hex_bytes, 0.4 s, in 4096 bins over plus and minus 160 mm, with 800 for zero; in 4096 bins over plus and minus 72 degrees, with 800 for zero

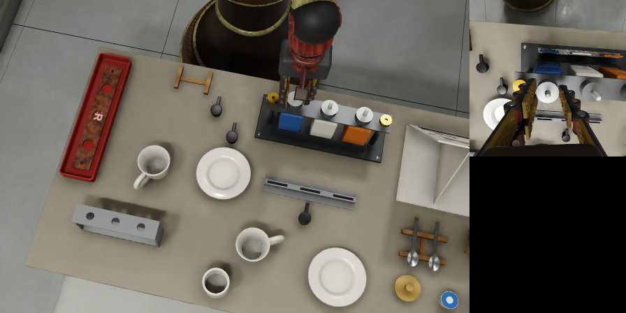R 134 1054 522, 0 100 0, 99 0 -10, 34. Camera 1221, 0 94 34, 100 0 0

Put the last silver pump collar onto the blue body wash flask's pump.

800807832800800800CA4
